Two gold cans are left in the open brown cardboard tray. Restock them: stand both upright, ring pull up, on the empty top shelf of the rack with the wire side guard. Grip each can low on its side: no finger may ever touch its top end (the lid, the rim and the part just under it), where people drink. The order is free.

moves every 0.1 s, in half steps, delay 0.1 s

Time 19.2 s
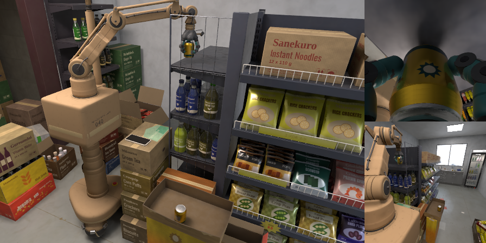C526 R512563639500600499508499400058t500461619i534520619m466520619e405523627

R497498501i482486490m518485489
Ri482486490m518485489
Ri482486490m518485489
Ri482486490m518485489
Ri482486490m518485489
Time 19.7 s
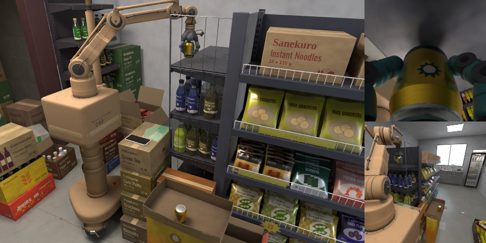C526 R512564640500600499508499400058t500461619i534520619m466520619e405523627

R498502499i482486490m518485489
R498512499i482486490m518485489
R498522499i482486490m518485489
R498524499i482486490m518485489
R498520499i482486490m518485489
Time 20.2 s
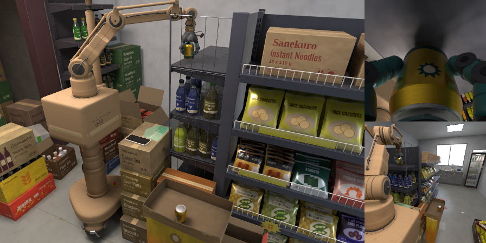C526 R512567640500600499508499400058t500461619i534520619m466520619e404523627

R500514500i482486490m518485489
R500510500i482486490m518485489
Ri482486490m518485489
Ri482486490m518485489
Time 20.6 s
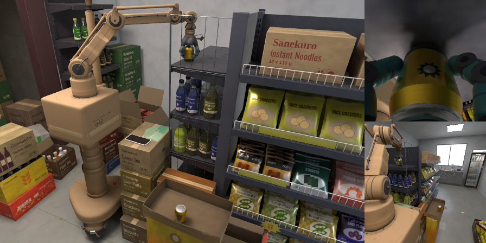C526 R512571640500600499508499400058t500461619i534520619m466520619e404522627

Rt500516493i482486490m518485489
Ri482486490m518485489
R498500499t500511496i488490494m513490494
Rt500503499i497497499m503497499
Rt500499500i500500501m499500500
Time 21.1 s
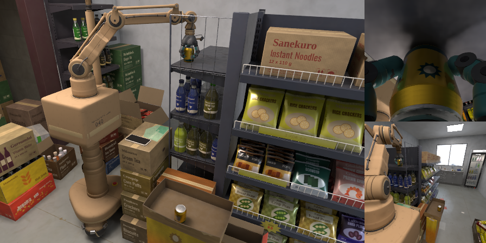C526 R512571639500600500508500400058t500461619i535520619m466520619e404522627

Ri501500500
Rt500499500
Rm500500499
Rt500497500i502501500m497502500
Rt500492500i506504500m493504500
Rt500488500i511506499m490506500
Rt500489500i510506500m491505500
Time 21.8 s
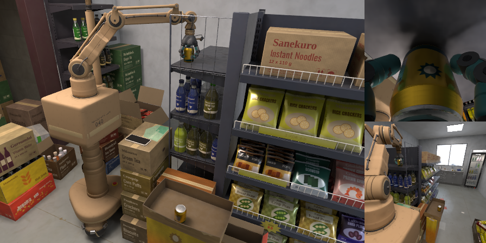C526 R512571640500600499508499400067t500456619i538522620m462522619e404522627

Ri506504500
Rt500497500
hold
hold
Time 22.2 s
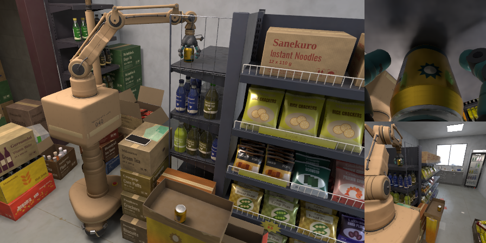C526 R512571640500600499508499400088t500446619i547527620m453527619e404522627

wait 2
R500470500t500499500i501501500m499501500
R500438500
R497416501
R489410502
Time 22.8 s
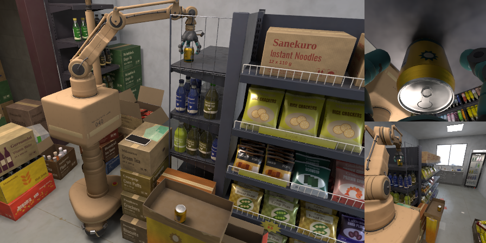C526 R512562640500600499508499400089t500445619i548527620m453527619e405523627

R456434509500506500500
R417466516501510498500
R392484522501512498500
R388494521500514500500
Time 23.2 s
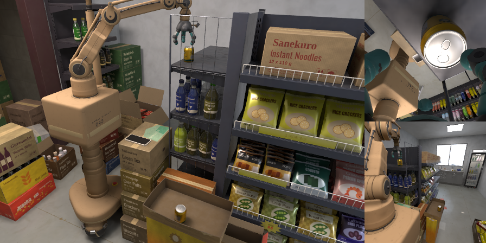C526 R500551642501600500503500400090t500445619i548528620m452528619e397517627

R393504518499514502500
R395510513501514503500
R395520502502514501500
R399532486500516500500
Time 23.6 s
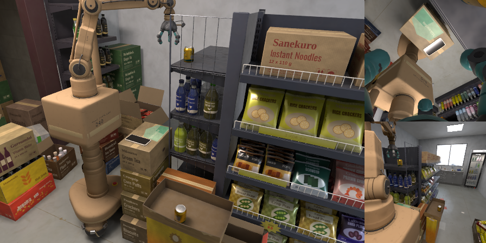C526 R477552645500600500493500400090t500445619i548528620m452528619e372505625

R413548470499518502500
R429562457499516502500
R443570445499516502500
R453572438501514503500
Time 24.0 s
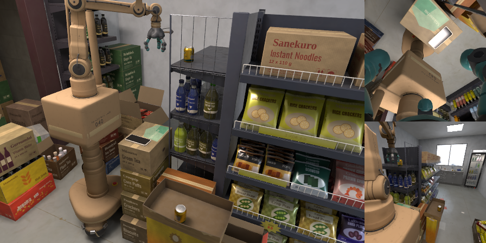C526 R459564638501600500481500402090t500445619i548528620m452528619e353501621

R461574432501514503500
R470576431500514500500
R475576429498512499500
R478576428497512501500
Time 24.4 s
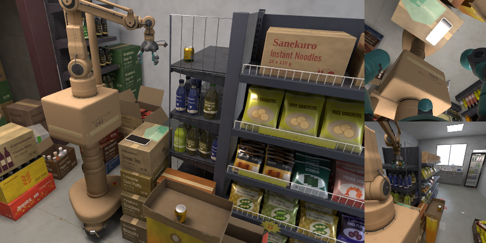C526 R451581624500600501470501405090t500445619i548528620m452528619e346500619

R483574425499514502500
R489572421500514500500
R492570418498514499500
R496570420498512499500
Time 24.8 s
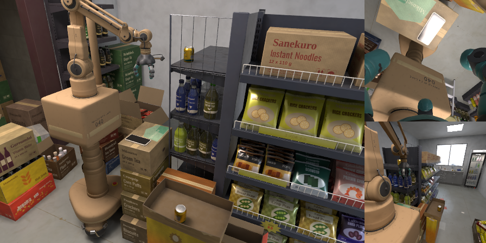C526 R447597607500600501461501408090t500445619i548528620m452528619e349500619

R501568417500512500500
R506566415499514502500
R508564414497514501500
R511562412498512499500
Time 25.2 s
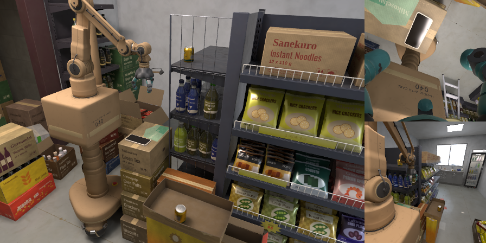C526 R447612589500600501452500412090t500445619i548528620m452528619e362502615

R513562413498512499500
R515562412498512499500
R515560412500514500500
R515560412500514500500
